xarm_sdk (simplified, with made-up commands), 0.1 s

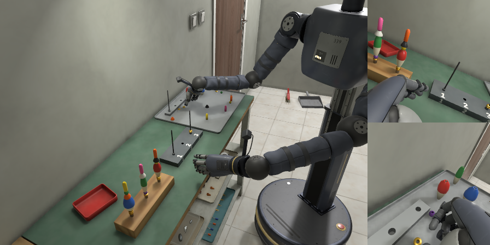R 488 -540 32, 29 -23 -93, -56 -83 3, 12, tips 18 28 106, 17 66 108, 6 43 74, -10 40 66, -21 39 60. L 665 14 111, -30 -79 -54, -92 38 -4, 96, tips 15 12 123, 21 -106 124, 4 -106 125, -12 -107 122, -28 -104 102. Base. Camera 1077 660 755, -36 -76 -54, -89 46 -5
right.set_servo_cartesian([487.7, -539.7, 32.3, 178.1, -21.8, -33.3])
right.set_gripper_position(103)
right.move_thumb(17.7, 28.0, 105.9)
right.move_index(17.4, 66.0, 107.6)
right.move_middle(6.2, 43.4, 73.8)
right.move_ring(-9.9, 40.0, 66.0)
right.move_little(-21.0, 38.6, 59.8)
left.set_servo_cartesian([664.9, 14.4, 111.0, -175.9, -57.3, -115.7])
left.set_gripper_position(850)
left.move_thumb(15.1, 12.0, 123.1)
left.move_index(21.1, -105.7, 124.2)
left.move_middle(4.0, -106.2, 125.3)
left.move_ring(-12.5, -106.9, 121.5)
left.move_little(-28.1, -104.4, 102.2)
base.move(0.0, 0.0, 0.0)

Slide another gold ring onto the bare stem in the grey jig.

right.set_servo_cartesian([489.6, -542.4, 27.1, 178.1, -21.8, -33.2])
right.set_gripper_position(105)
right.move_thumb(17.7, 28.1, 105.8)
right.move_index(17.3, 65.7, 107.6)
right.move_middle(6.2, 43.5, 74.1)
right.move_ring(-10.0, 40.2, 65.5)
right.move_little(-20.7, 38.6, 59.8)
left.set_servo_cartesian([664.9, 14.2, 110.9, -176.0, -57.3, -115.7])
base.move(0.0, -0.1, 0.0)
